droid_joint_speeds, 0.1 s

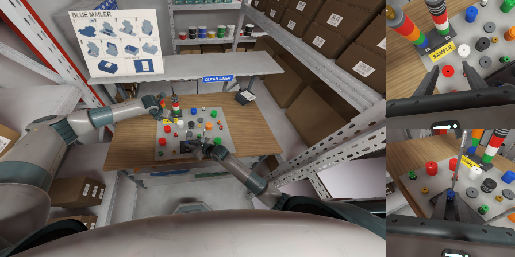R joints 5 22 -39 111 -159 44 0, 536 -9 74, 59 57 -57, 70 -72 0, 20. L joints 64 33 -86 96 -131 64 47, 689 115 144, 39 -16 -91, -38 -93 0, 66. Torso joints 923. Base. Head -5 54. Camera 128 -6 798, 58 -5 -81, -9 -100 0

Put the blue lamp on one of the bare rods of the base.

[0.00, -0.01, -0.01, -0.04, 0.00, -0.04, -0.01, 0.88, 0.00, 0.00, 0.00, 0.00, 0.00, 0.00, 0.00, 0.49, 0.000, 0.000, 0.000, 0.00, 0.00, 0.00]
